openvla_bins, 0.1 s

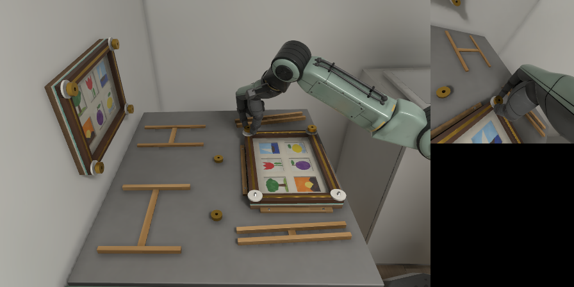R 99 -53 879, 4 80 60, -47 -52 72, 9, tips 20 35 148, 21 73 150, 8 54 84, -14 50 75. Base. Camera 1306, -4 -81 -58

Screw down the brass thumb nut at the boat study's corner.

128 128 128 128 128 128 32 128 126 128 128 130 128 128 128 128 128 128 128 128 128 128
